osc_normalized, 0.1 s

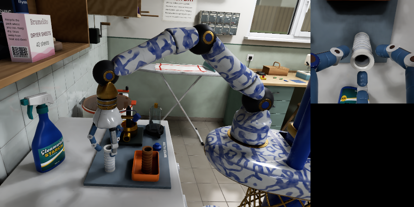R 567 257 101, -1 1 -100, 34 94 1, 46, tips 0 -30 147, 27 15 147, -28 16 146. Base. Camera 344 787 500, 13 -91 -38, -98 -17 6

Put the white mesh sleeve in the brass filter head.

[-0.003, 0.000, -0.025, 0.000, 0.000, 0.000, 0.49, 0.000, 0.010, 0.000, -0.006, -0.004, 0.000, 0.006, -0.003, 0.000, 0.000, 0.000, 0.000]
